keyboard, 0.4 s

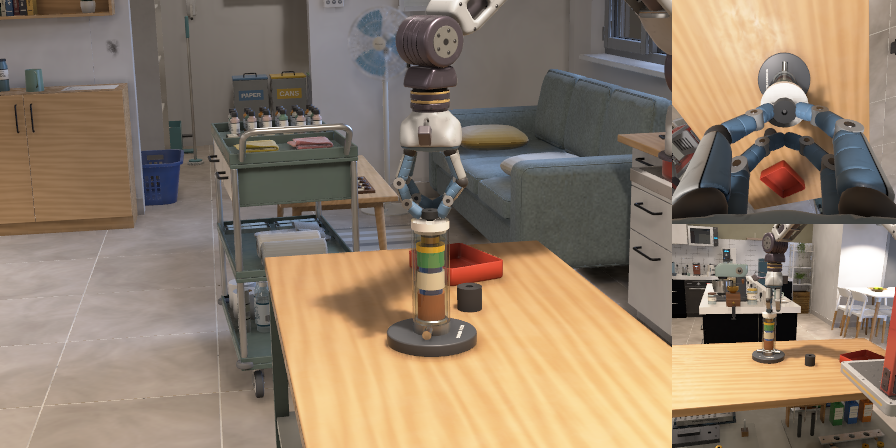R 134 359 1620, 0 100 0, -99 0 16, 19, tips 18 -17 146, 18 19 146, -18 5 141, -18 -5 141. Camera 572, -1 23 97, 100 3 0

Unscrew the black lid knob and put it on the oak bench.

> a13 s5 q50 x15 thumb 0 -1 1 middle 0 1 1
